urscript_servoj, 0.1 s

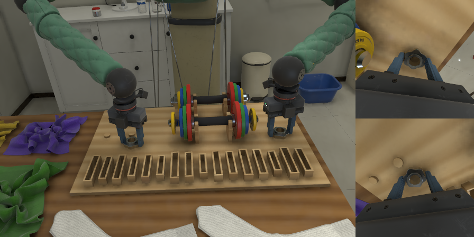R joints 69 20 -102 82 -108 68 -109, 773 22 26, 0 0 -100, 7 100 0, 55. L joints 12 56 -32 103 54 -83 55, 623 479 26, 0 0 -100, -44 90 0, 55. Torso joints 856. Camera 1484 443 613, -79 -29 -54, -30 95 -7
servoj([1.2073, 0.3476, -1.7861, 1.4268, -1.8931, 1.1945, -1.8959]) # right
rq_move(128) # right
servoj([0.2117, 0.9858, -0.5548, 1.7965, 0.9399, -1.4442, 0.9515]) # left
rq_move(128) # left
set_torso([0.856])

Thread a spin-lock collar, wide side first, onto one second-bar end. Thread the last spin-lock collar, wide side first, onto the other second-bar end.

servoj([1.2087, 0.3472, -1.7853, 1.4267, -1.8919, 1.1957, -1.8965]) # right
rq_move(162) # right
servoj([0.2132, 0.9863, -0.5540, 1.7980, 0.9406, -1.4457, 0.9521]) # left
rq_move(161) # left
